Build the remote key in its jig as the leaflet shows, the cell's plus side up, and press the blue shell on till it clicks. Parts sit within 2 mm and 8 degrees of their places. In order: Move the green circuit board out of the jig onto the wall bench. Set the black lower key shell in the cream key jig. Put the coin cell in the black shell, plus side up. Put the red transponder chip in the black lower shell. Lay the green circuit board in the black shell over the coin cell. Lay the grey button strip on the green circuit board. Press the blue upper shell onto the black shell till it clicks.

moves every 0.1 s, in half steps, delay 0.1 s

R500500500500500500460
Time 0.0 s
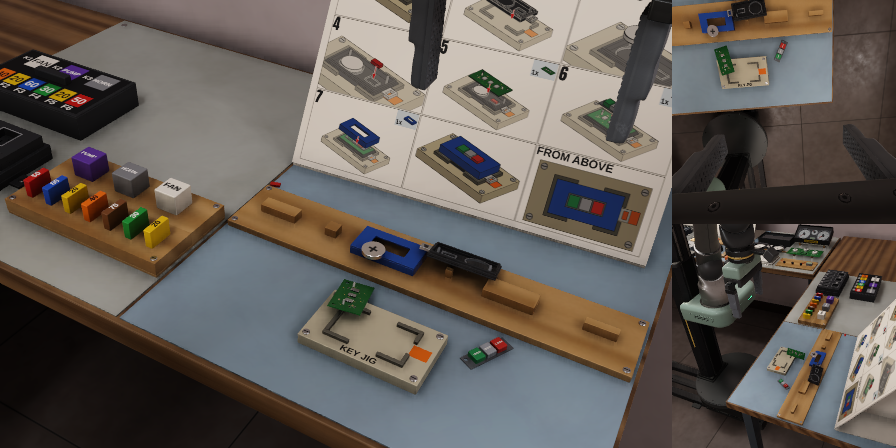C538 R527556350500600500588500452110e442498320

R497512508500500500460
R493528520499500502460
R485550536495496504467
R479568547492492504500
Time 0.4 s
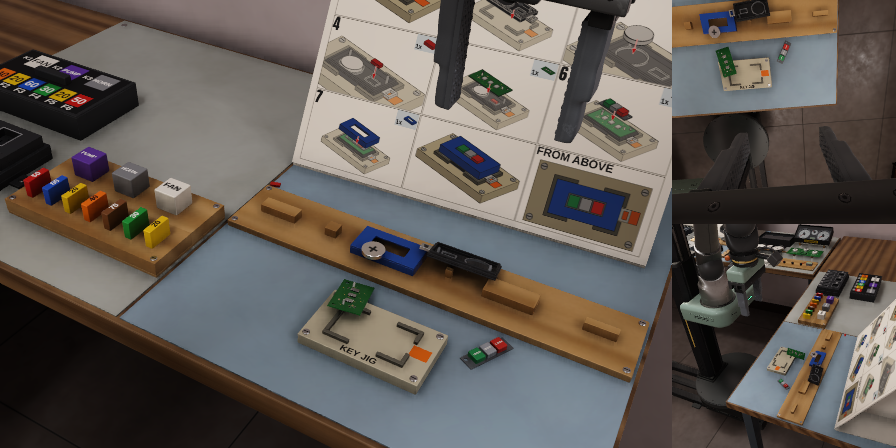C538 R526561352499600499588500452052e442499321

R474580556488490506500
R473584558487490507500
R473586558487490510500
R473584555487490510500
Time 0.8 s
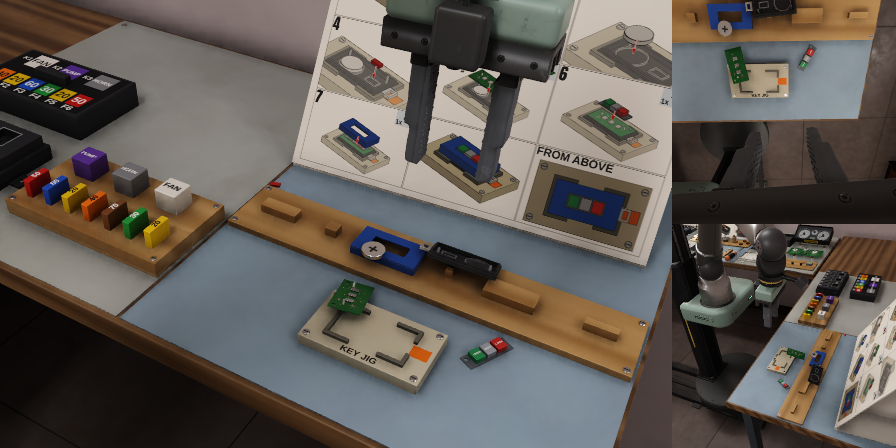C538 R520578365494599490591501459042e444502328

R473586558487490510500
R472586559488488509500
R476584557488488509500
R474582556487490510500
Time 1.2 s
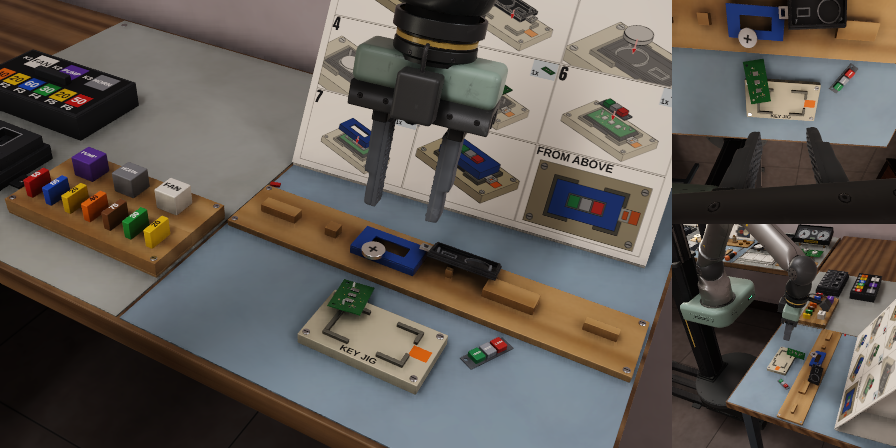C538 R514597377488597479594504466042e451509339

R475580552490492510500
R477576543494494505500
R482562527498496503500
R489548511499498502500
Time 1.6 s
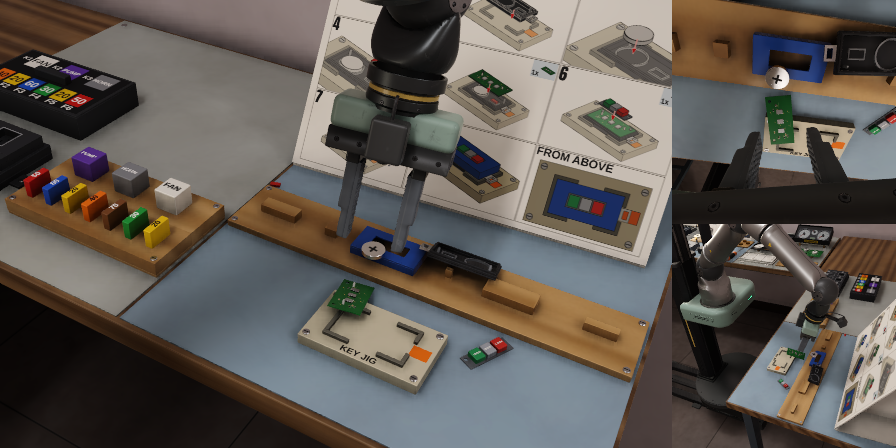C538 R509615388484595472595507471042e456520350

R494532498
R497520498
R500508497
hold
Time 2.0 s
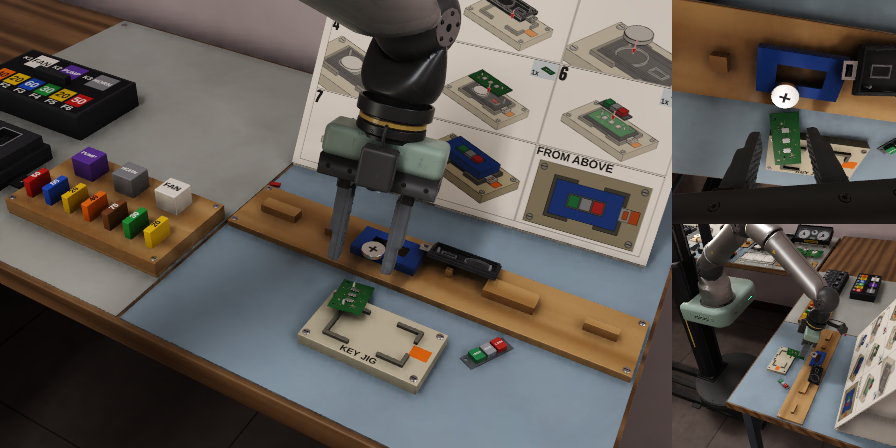C538 R508621388484594471596508472042e457523352

hold
hold
R498498499
R497492490
R497488485
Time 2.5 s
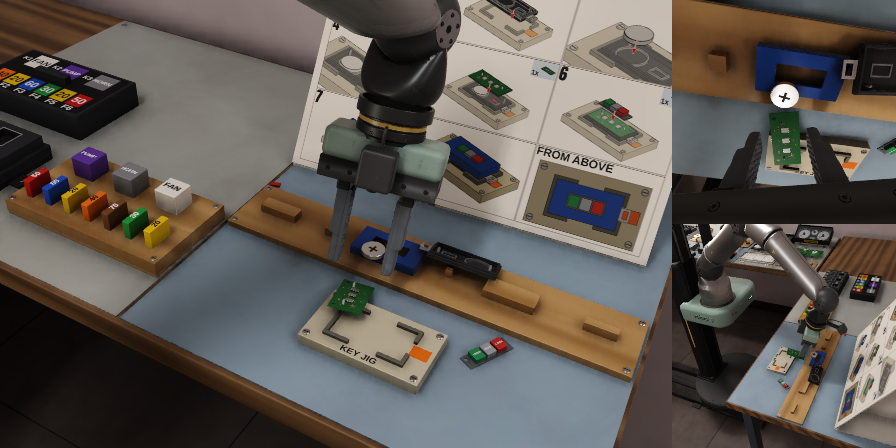C538 R508621387484594471596508472042e457523352

R496494482501502498500
R497502485
R496506489
R498510496
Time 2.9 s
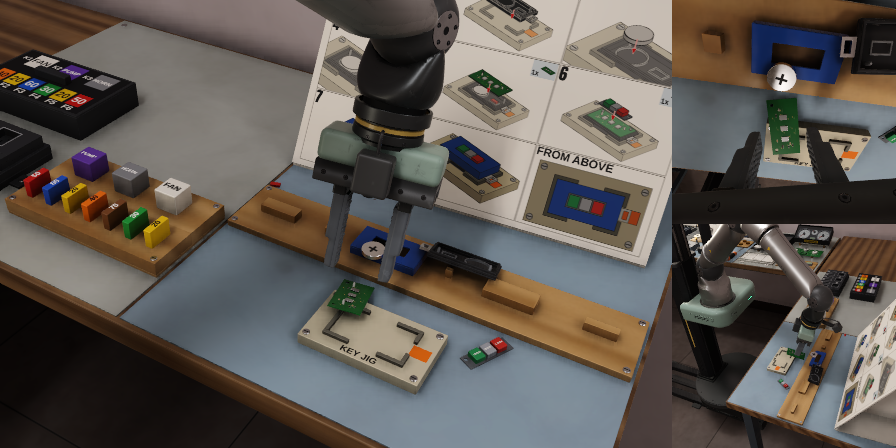C538 R507620384484595472595507471042e456520350

hold
R498502499
R498500499
hold
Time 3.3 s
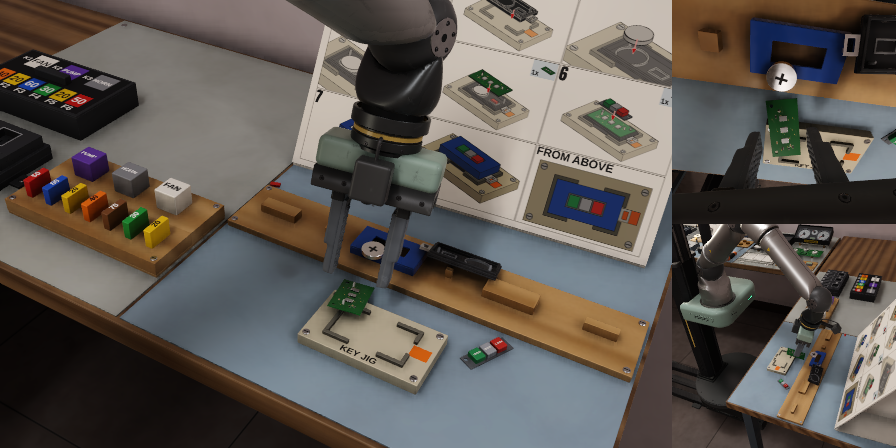C538 R507621383484595472595507471042e456520350

R500502500
R500510497
R496520495
R498522493
R496518495
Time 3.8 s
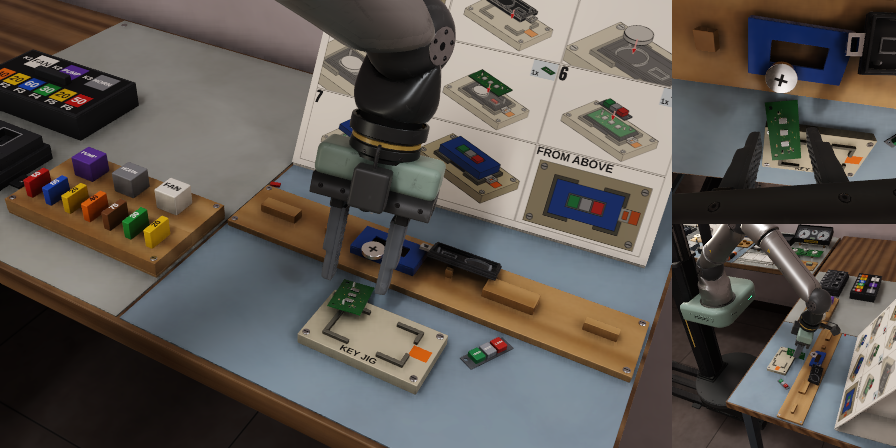C538 R506623383484595472595507471042e456520350

R498514496
R498508499
R500504500
R500502500499500502486
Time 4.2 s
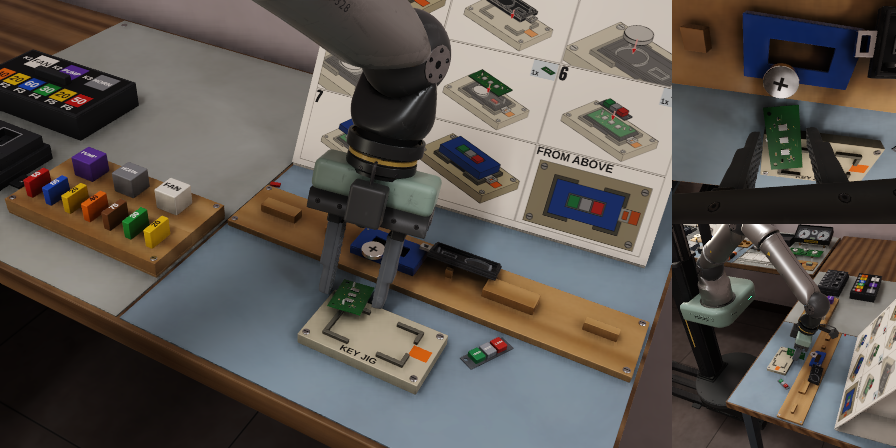C538 R506626382484595472595507471042e457521350

hold
R498504499500500500500
hold
hold
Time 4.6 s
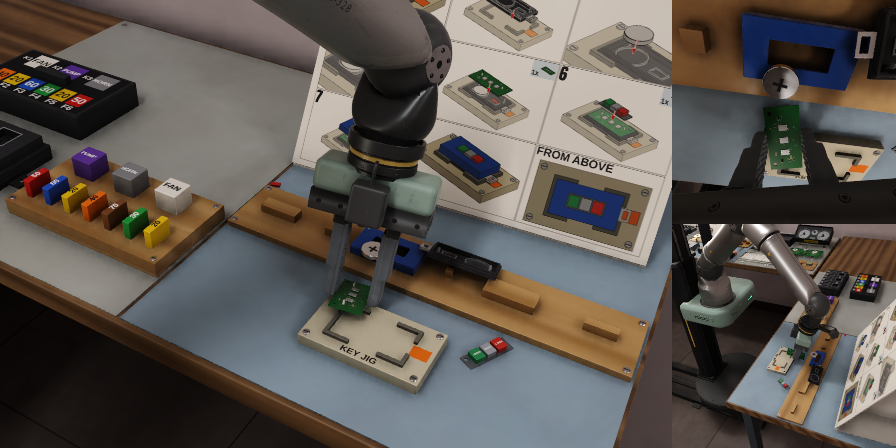C538 R506626382484595472595507471031e457521350

R501504498500500500496
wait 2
R498502499
hold
R502494501
R499486504
R489474511505500496500
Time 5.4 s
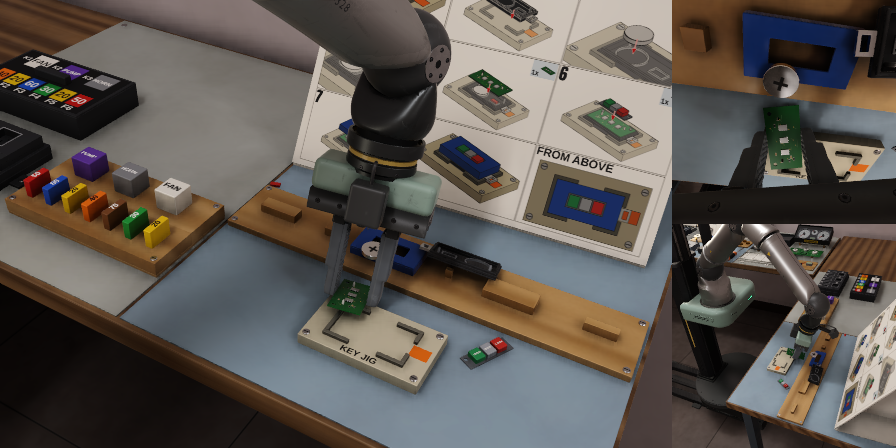C538 R506626382484595472595507471031e457521350

R473468515513500493500
R457476513523500487500
R444492510529500485500
R443510509531500483500
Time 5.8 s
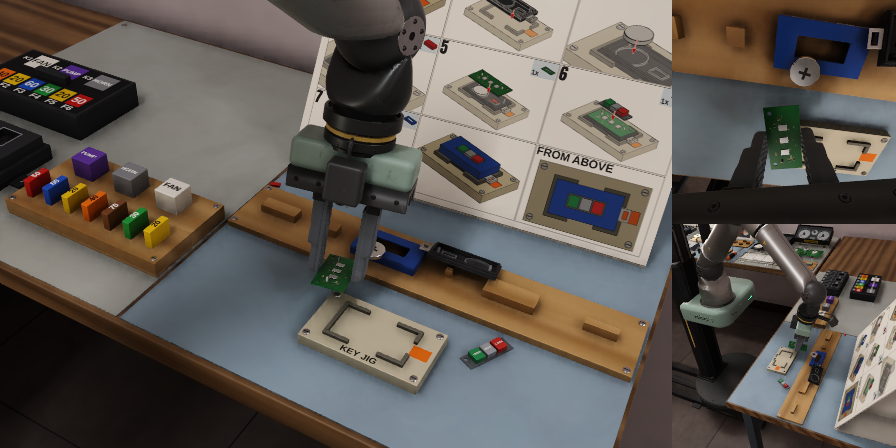C538 R501621385490598481596505471031e450513346

R451524508527500485500
R469532504516500492500
R489532501
R499528502
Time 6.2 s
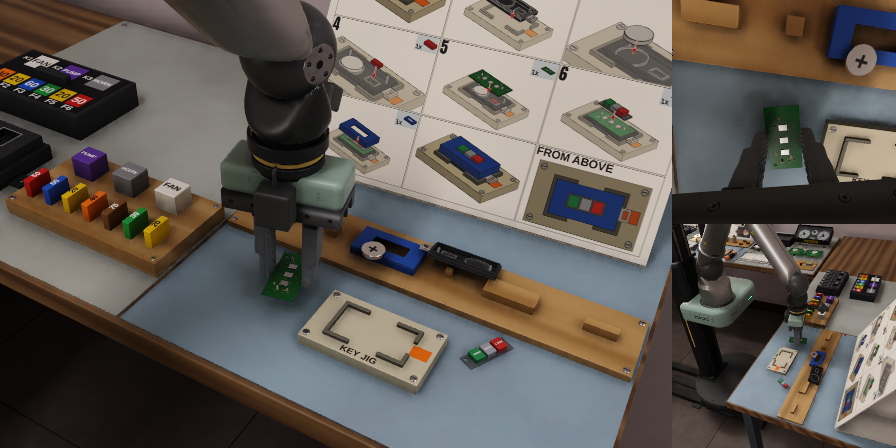C538 R490625386500600500596500472031e443505340

R500520500
R501510498
R500504500500500500510
R500500500500500500508
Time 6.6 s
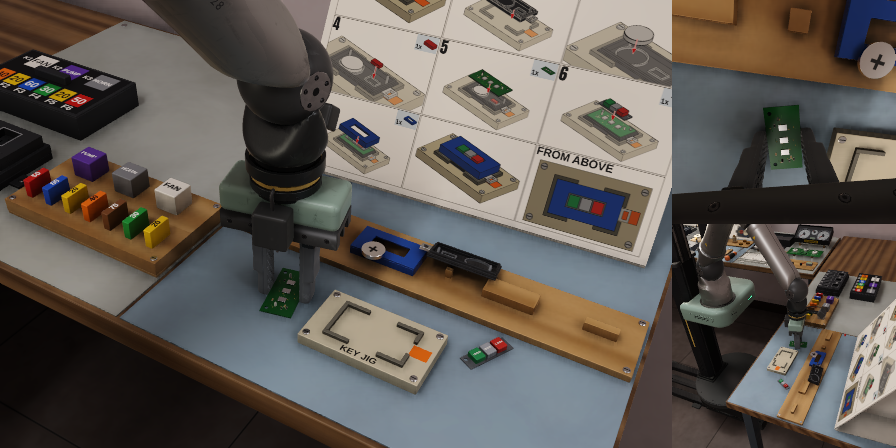C538 R490629386500600500596500472031e444507341

hold
hold
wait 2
R500492500
R502480501
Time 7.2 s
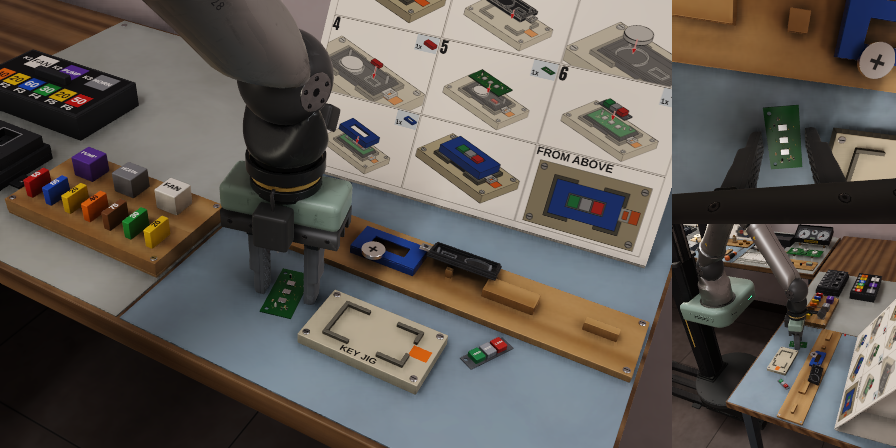C538 R490629386500600500596500472039e444507341

R510464503498508499500
R524454506496522499500
R540460511492542501500
R553472516488562503509
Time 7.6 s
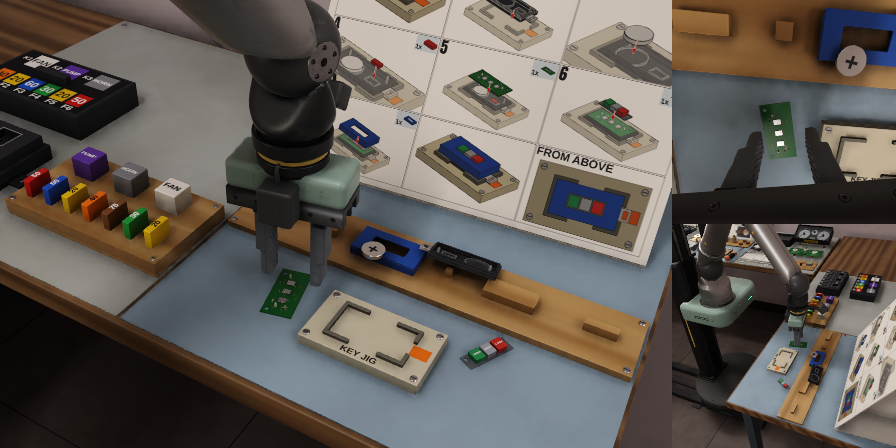C538 R493622387500600498593499464039e442505340

R559482518484570501500
R562488518481572498500
R562492518481572495500
R562492518482572494500
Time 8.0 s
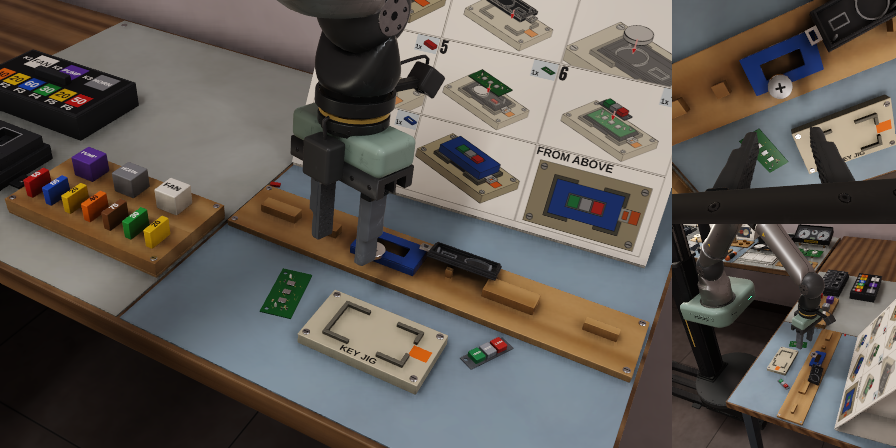C538 R505617390496599488564493424048e447513350

R561490516482570491500
R562490518480570490500
R561490519480570487500
R562492518479568484500
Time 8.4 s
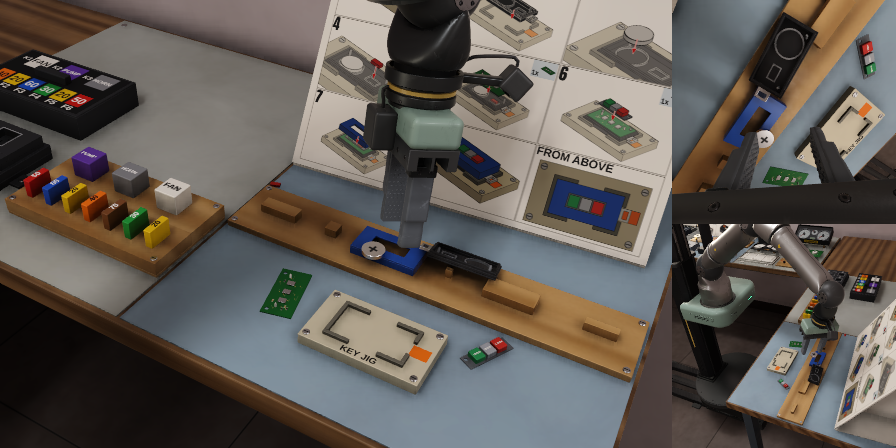C538 R519615394492597476515478404048e454527360

R562494515481556485500
R560498514484546488500
R545508507492530491500
R527522498
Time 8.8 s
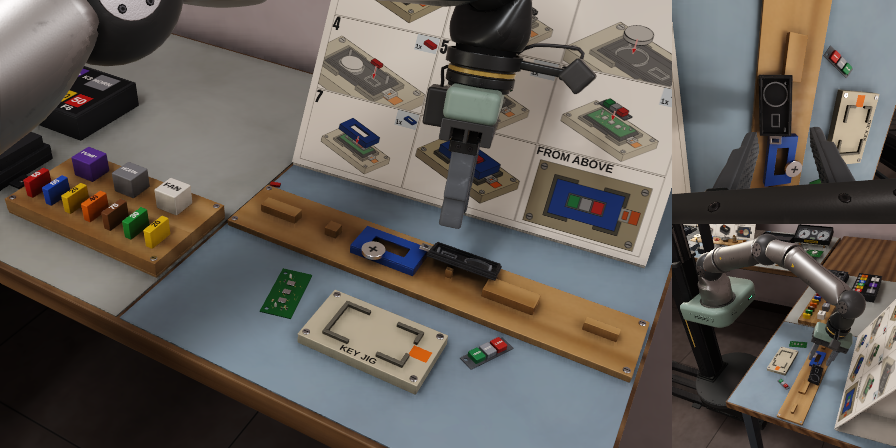C538 R532613398489594467470465411048e465549367

R512522494
R505516496500500500500
R501508498
hold
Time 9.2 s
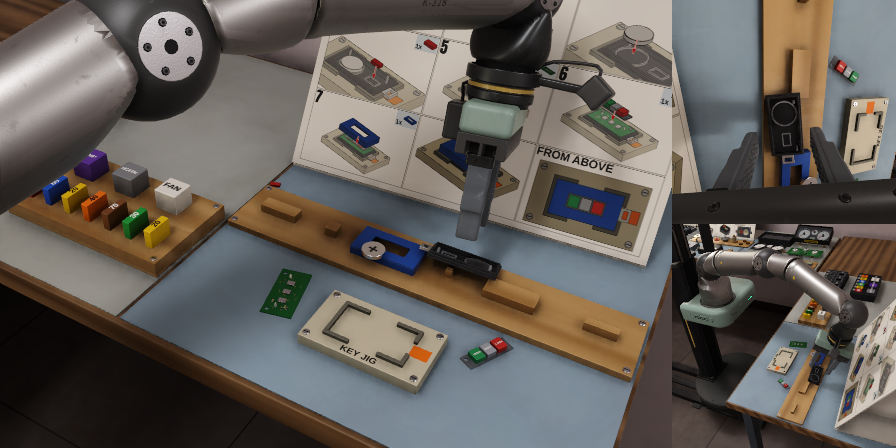C538 R536617397489593466465464414048e468556366

hold
hold
R494514495
R490528490
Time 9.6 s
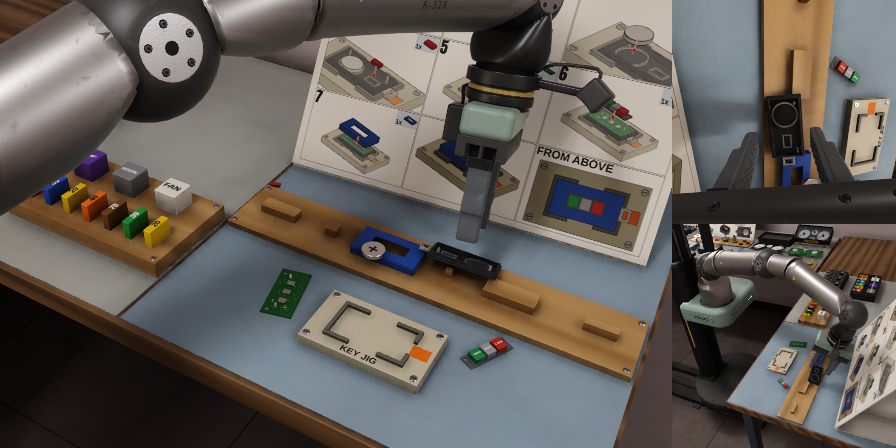C538 R536618397489593466465464413048e468556366

R491528488
R496524489
R498516493
R500510497
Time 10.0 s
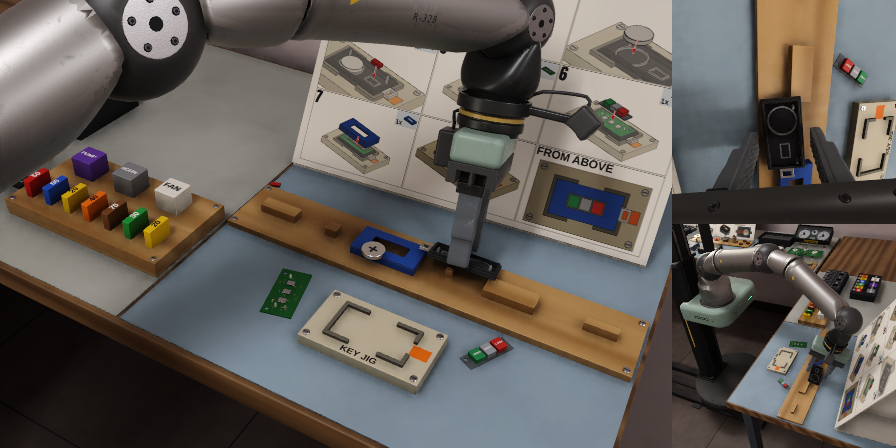C538 R534624395489593466465464413048e466552367

hold
hold
R500500500502500501485
hold
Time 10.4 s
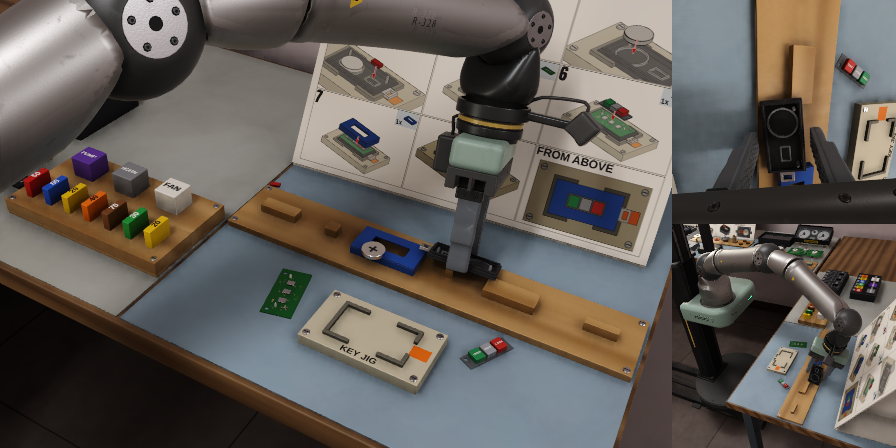C538 R534625395489593466465464413046e466552367

hold
hold
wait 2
R500492503
R500482503499498502500
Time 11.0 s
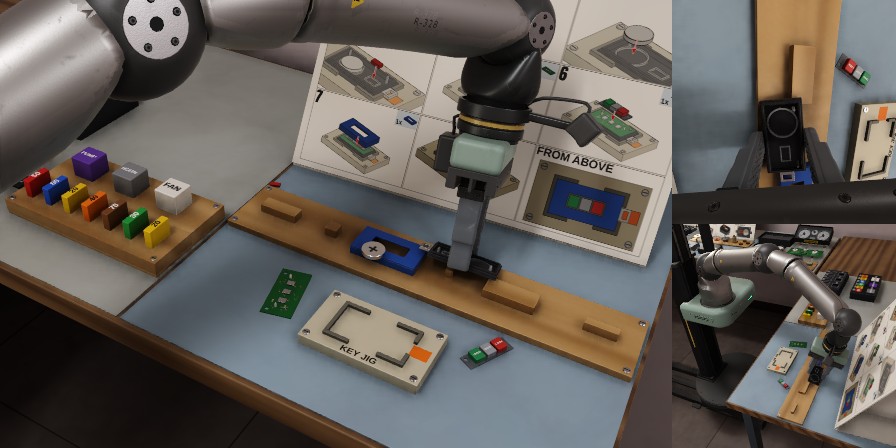C538 R534625395488594467465465413038e466552367

R492478494502486504500
R483478482507470510500
R479482479513452515500
R481492478517436521500
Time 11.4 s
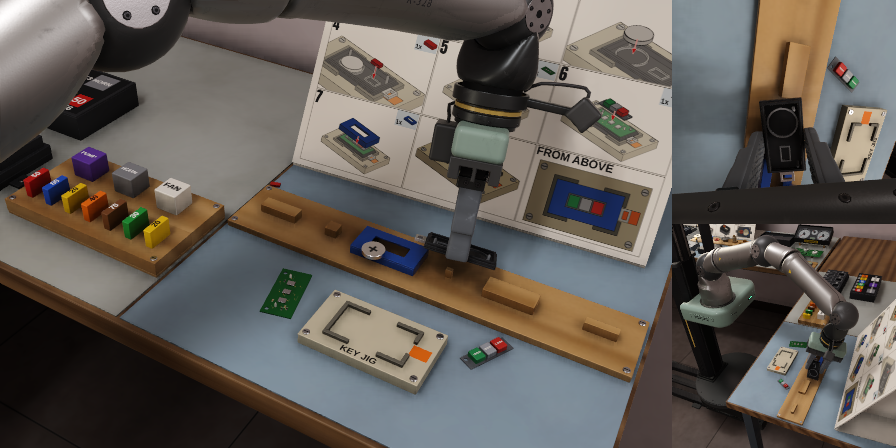C538 R532620393489594468482467408038e464546365

R482496481517430521500
R485496481518430519500
R483498482518428519500
R485498481517428518500
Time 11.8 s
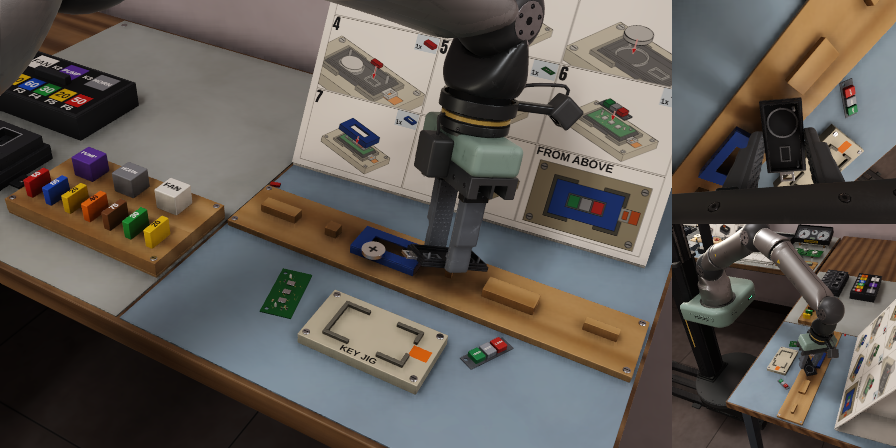C538 R528619388489596475536481409038e462534359

R483498482516428515500
R482498481517428513500
R483498479517428513500
R485498481517426513500
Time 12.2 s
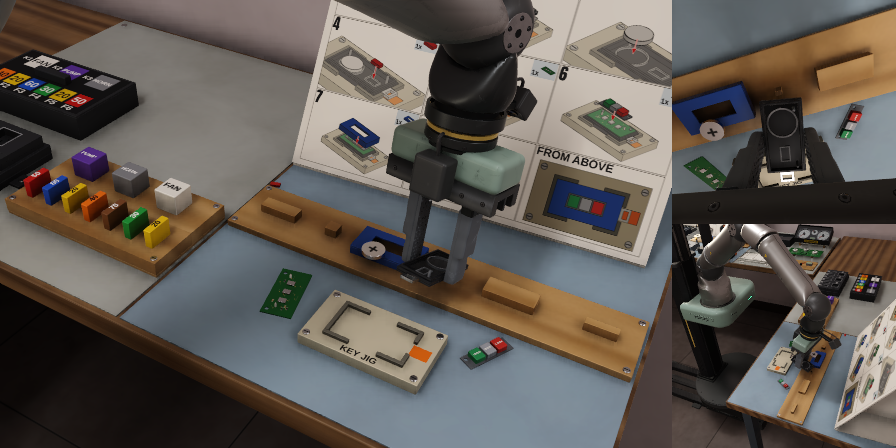C538 R524619384490598482581498441038e461525351

R483498482517426511500
R483498482517428508500
R483498482517428508500
R485498481518426506500
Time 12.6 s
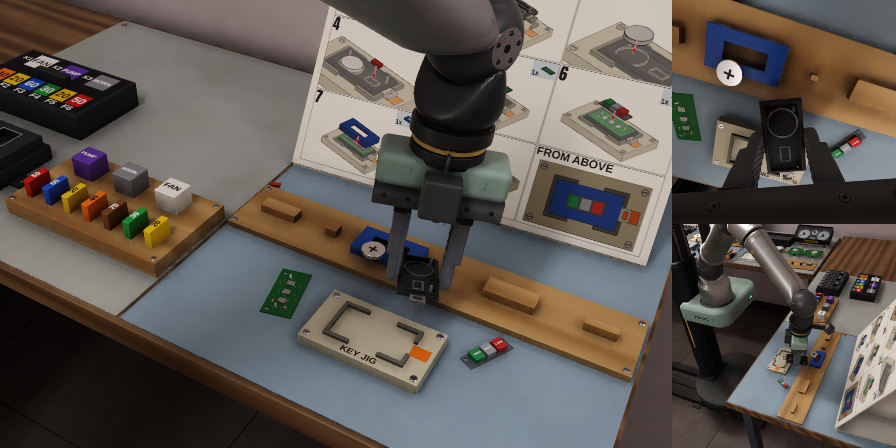C538 R521619380490599490599509493038e461519341

R485498481518426503500
R485498481518426503500
R483498482516426502500
R482500481516426499500
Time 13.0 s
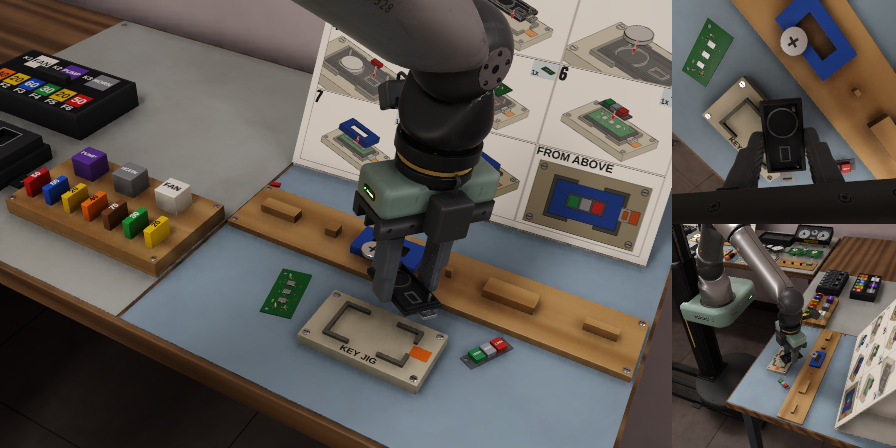C538 R517618376491600498587509549038e461514331

R480502477516428499500
R480508474514436498500
R480518480508460499500
R484526488503484500500
